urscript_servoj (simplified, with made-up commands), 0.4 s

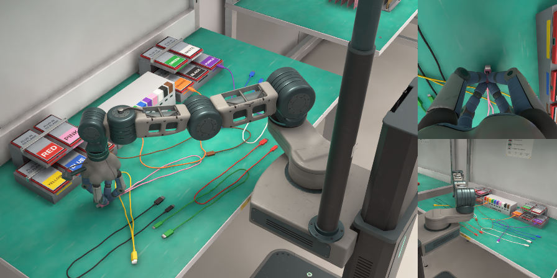R joints 32 -88 86 5 21 90 99, 531 346 29, 0 0 -100, 44 -90 0, 9, tips 0 -14 156, 14 0 156, 0 13 155, -13 0 155. Torso joints 561. Base. Camera -368 1107 1201, 44 -63 -64, -82 -58 0
servoj([0.5669, -1.5374, 1.4930, 0.0839, 0.3627, 1.5661, 1.7225])
rq_move(241)
set_thumb([0.000, -0.014, 0.156])
set_index([0.014, 0.000, 0.156])
set_middle([0.000, 0.013, 0.155])
set_ring([-0.013, 0.000, 0.155])
set_torso([0.561])
set_base([0.000, 0.000, 0.0000])

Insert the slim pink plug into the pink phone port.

servoj([0.5754, -1.5450, 1.4860, 0.0904, 0.3634, 1.5664, 1.7209])
rq_move(207)
set_thumb([0.000, -0.026, 0.158])
set_index([0.026, 0.000, 0.158])
set_middle([0.000, 0.026, 0.158])
set_ring([-0.026, 0.000, 0.158])
set_base([0.000, 0.000, 0.0002])
